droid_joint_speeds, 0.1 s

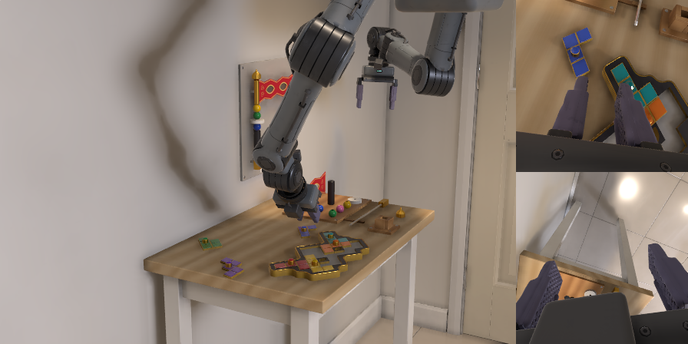R joints 8 -3 46 105 -12 -111 24, 364 -478 1006, 2 8 -100, -85 -53 -6, 94. L joints 3 55 -58 91 -28 13 -173, 255 192 840, 10 -75 -66, -99 -12 -1, 30. Torso joints 699. Base. Camera -472 1593 1333, 51 -83 -24, -85 -52 -1

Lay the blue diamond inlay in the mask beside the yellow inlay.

[0.01, 0.00, 0.00, 0.01, 0.00, -0.01, 0.00, 0.00, 1.10, -0.18, -1.05, -0.22, -0.24, 0.17, -0.03, 0.68, -0.005, 0.000, 0.000, 0.00]
